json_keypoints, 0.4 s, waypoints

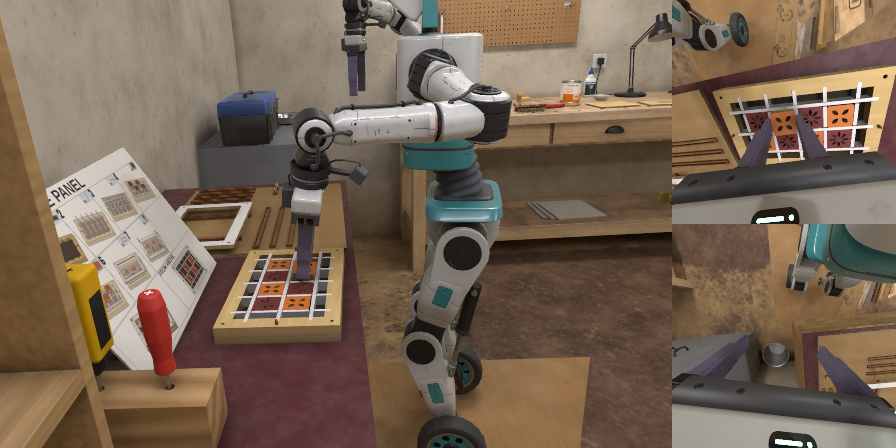R 310 -208 281, 0 0 -100, 0 100 0, 128. L 254 635 54, 16 -11 -98, -19 97 -14, 43. Base. Camera -19 1447 450, 23 -91 -35, -97 -23 -5
{"right": {"points": [309.7, -208.1, 401.2, 309.7, -282.1, 281.2, 309.7, -134.1, 281.2]}, "left": {"points": [235.0, 648.3, 172.2, 248.5, 666.2, 50.1, 260.3, 604.4, 58.8]}, "base": [0.0, 0.0, 0.000]}

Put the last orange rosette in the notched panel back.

{"right": {"points": [309.7, -208.0, 401.2, 309.7, -282.0, 281.2, 309.7, -134.0, 281.2]}, "left": {"points": [251.4, 637.9, 167.9, 252.8, 659.7, 46.9, 263.4, 607.2, 49.4]}}
